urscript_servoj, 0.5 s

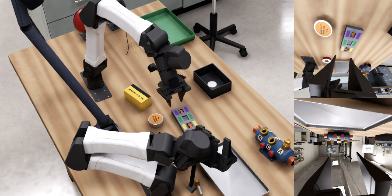R joints -34 -71 162 26 46 -33, 272 -324 974, 92 21 -34, -29 93 -22, 75. L joints 62 11 96 50 84 -30, 246 -36 968, 10 -39 -91, 99 -2 12, 40. Camera -253 -1131 2148, 25 68 -69, 91 -41 -8
servoj([-0.6019, -1.2372, 2.8309, 0.4621, 0.8036, -0.5810]) # right
rq_move(0) # right
servoj([1.0774, 0.1926, 1.6775, 0.8667, 1.4740, -0.5175]) # left
rq_move(120) # left

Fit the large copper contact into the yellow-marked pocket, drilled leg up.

halt
